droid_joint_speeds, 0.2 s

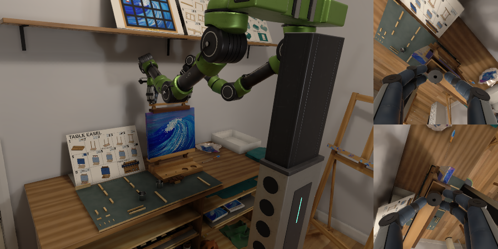R joints -7 47 72 16 -90 161, 725 -109 459, -15 0 -99, -84 -52 13, 27, tips 0 -26 144, 12 22 147, -12 14 144. L joints -5 50 66 29 -94 142, 729 109 458, -14 0 -99, 59 -80 -9, 34, tips 0 26 146, 12 -25 146, -12 -25 147. Torso joints 805. Base. Camera -545 857 773, 75 -59 -29, -61 -79 6

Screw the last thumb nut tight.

[0.10, 0.11, -0.23, 0.64, -0.25, -0.94, 0.75, 0.000, 0.003, 0.008, 0.000, 0.007, 0.000, 0.000, 0.030, 0.008, -0.14, -0.14, 0.31, -0.98, 0.25, 1.35, 0.73, 0.000, 0.000, 0.000, 0.000, 0.000, 0.000, 0.000, 0.000, 0.000, 0.000, 0.000, 0.000, 0.00]
